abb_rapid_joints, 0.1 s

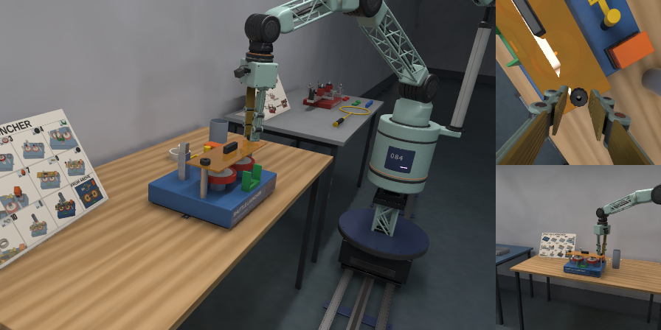R joints 27 55 56 0 69 -168, 931 -457 193, -1 0 -100, -62 -78 1, 37. Torso joints 39. Base. Camera 2121 60 570, -86 -37 -36, -43 90 9
MoveAbsJ [26.8,54.7,56.2,-0.3,69.3,-168.3], vmax, fine, tool0;
g_MoveTo 37.3;
Set_torso [38.6];
Set_base [0.0,0.0,0.0];

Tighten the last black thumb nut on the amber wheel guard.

MoveAbsJ [26.8,54.8,56.2,-0.3,69.3,-167.9], vmax, fine, tool0;
Set_base [0.1,0.0,0.0];
